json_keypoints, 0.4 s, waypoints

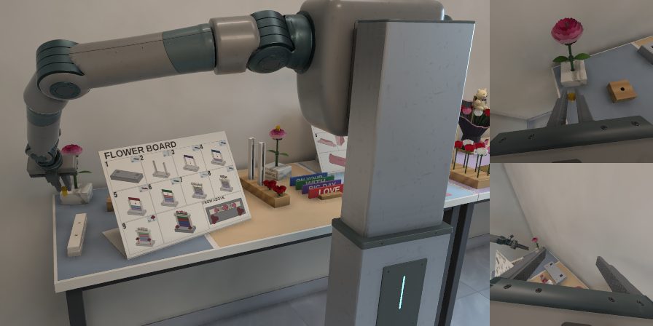R 658 -128 485, 51 79 -35, 76 -60 -25, 128. L 560 730 96, 69 -9 -72, -13 -99 0, 19. Base. Camera -806 600 585, 90 -32 -31, -33 -94 1
{"right": {"points": [596.8, -222.9, 527.1, 601.1, -84.1, 502.9, 713.9, -172.8, 466.6]}, "left": {"points": [477.2, 740.6, 182.8, 557.2, 710.6, 96.3, 562.3, 749.6, 96.4]}, "base": [0.0, 0.0, 0.000]}

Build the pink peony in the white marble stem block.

{"right": {"points": [597.1, -222.8, 526.9, 601.3, -84.0, 502.8, 714.1, -172.7, 466.4]}, "left": {"points": [510.7, 756.1, 280.1, 593.5, 739.5, 193.5, 594.0, 769.4, 193.4]}, "base": [0.0, -0.2, 0.000]}
